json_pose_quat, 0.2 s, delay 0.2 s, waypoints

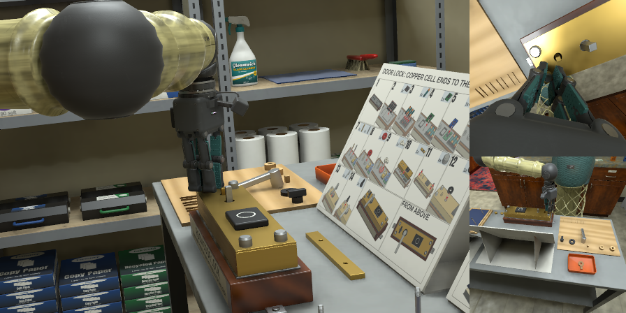R 591 -89 104, 0 0 -100, -59 -81 0, 14. Camera 509 -1206 381, 12 97 -21, 99 -14 -8
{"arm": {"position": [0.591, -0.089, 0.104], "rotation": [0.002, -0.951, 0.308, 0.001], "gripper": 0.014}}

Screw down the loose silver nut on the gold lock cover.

{"arm": {"rotation": [0.003, -0.947, 0.320, 0.001], "gripper": 0.028}}
